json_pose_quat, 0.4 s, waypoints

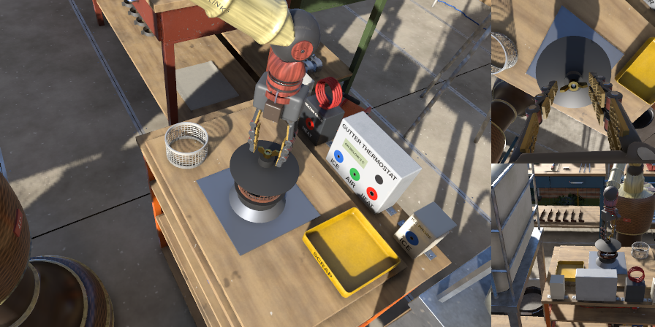R 760 -11 979, 0 0 -100, 80 -60 0, 55. Camera 527 -495 1580, 22 59 -78, 97 -24 10
{"arm": {"position": [0.760, -0.011, 0.979], "rotation": [0.001, 0.896, 0.445, -0.002], "gripper": 0.055}}

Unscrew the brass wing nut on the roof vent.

{"arm": {"position": [0.760, -0.010, 0.978], "rotation": [0.002, 0.994, 0.113, -0.002], "gripper": 0.015}}
